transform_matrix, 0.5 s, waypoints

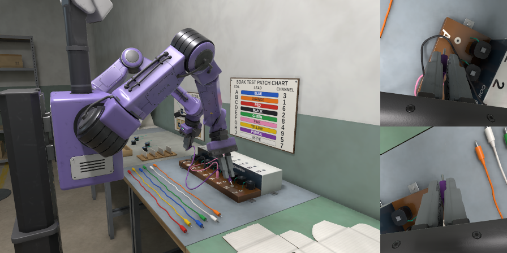R 484 -183 117, 4 -38 -92, -98 18 -12, 10. L 517 195 125, 1 38 -92, 96 25 12, 10. Base. Camera -32 -890 462, 45 87 -20, 89 -46 -1
right matrix: -0.216 -0.975 0.042 0.484 -0.905 0.184 -0.383 -0.183 0.365 -0.121 -0.923 0.117; gripper: 0.010
left matrix: -0.276 0.961 0.011 0.517 0.889 0.250 0.384 0.195 0.366 0.116 -0.923 0.125; gripper: 0.010
base: 0.000 0.000 0.000

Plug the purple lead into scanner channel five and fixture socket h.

right matrix: -0.398 -0.897 0.192 0.535 -0.880 0.432 0.198 -0.130 -0.261 -0.090 -0.961 0.132; gripper: 0.000
left matrix: -0.461 0.864 0.203 0.624 0.849 0.496 -0.183 0.095 -0.259 0.088 -0.962 0.188; gripper: 0.000
